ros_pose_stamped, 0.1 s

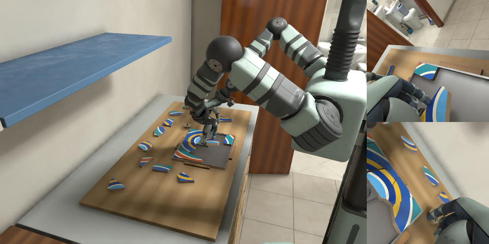R 503 -103 75, 0 0 -100, 95 31 0, 47, tips 13 -1 104, 13 80 106, 6 36 62, -8 34 55. L 430 49 75, -1 12 -99, 19 97 12, 24, tips 12 -14 104, 12 -64 105, 5 -38 53, -8 -36 47. Base. Camera 67 920 639, 43 -78 -46, -88 -48 0
right_pose: {position: {x: 0.5031, y: -0.1034, z: 0.0745}, orientation: {x: -0.589, y: -0.808, z: 0.000, w: 0.000}}
right_gripper: {position: 0.0471}
right_thumb: {thumb_x: 0.0125, thumb_y: -0.0014, thumb_z: 0.1042}
right_index: {index_x: 0.0130, index_y: 0.0804, index_z: 0.1058}
right_middle: {middle_x: 0.0056, middle_y: 0.0363, middle_z: 0.0617}
right_ring: {ring_x: -0.0083, ring_y: 0.0339, ring_z: 0.0553}
left_pose: {position: {x: 0.4305, y: 0.0492, z: 0.0749}, orientation: {x: -0.096, y: -0.993, z: -0.060, w: 0.011}}
left_gripper: {position: 0.0239}
left_thumb: {thumb_x: 0.0118, thumb_y: -0.0143, thumb_z: 0.1044}
left_index: {index_x: 0.0123, index_y: -0.0636, index_z: 0.1050}
left_middle: {middle_x: 0.0052, middle_y: -0.0379, middle_z: 0.0527}
left_ring: {ring_x: -0.0084, ring_y: -0.0359, ring_z: 0.0465}
base: {forward: 0.0000, left: 0.0000, turn_left: 0.000}

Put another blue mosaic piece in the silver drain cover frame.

right_pose: {position: {x: 0.4933, y: -0.1575, z: 0.0737}, orientation: {x: -0.573, y: -0.819, z: 0.000, w: 0.001}}
right_gripper: {position: 0.0470}
right_thumb: {thumb_x: 0.0126, thumb_y: -0.0014, thumb_z: 0.1042}
right_index: {index_x: 0.0129, index_y: 0.0803, index_z: 0.1058}
right_middle: {middle_x: 0.0057, middle_y: 0.0363, middle_z: 0.0612}
right_ring: {ring_x: -0.0082, ring_y: 0.0339, ring_z: 0.0548}
left_pose: {position: {x: 0.4553, y: 0.0025, z: 0.0721}, orientation: {x: -0.188, y: -0.979, z: -0.079, w: 0.004}}
left_gripper: {position: 0.0088}
left_thumb: {thumb_x: 0.0136, thumb_y: -0.0287, thumb_z: 0.1014}
left_index: {index_x: 0.0140, index_y: -0.0492, index_z: 0.1021}
left_middle: {middle_x: 0.0052, middle_y: -0.0379, middle_z: 0.0526}
left_ring: {ring_x: -0.0083, ring_y: -0.0360, ring_z: 0.0465}
base: {forward: 0.0000, left: 0.0001, turn_left: 0.000}
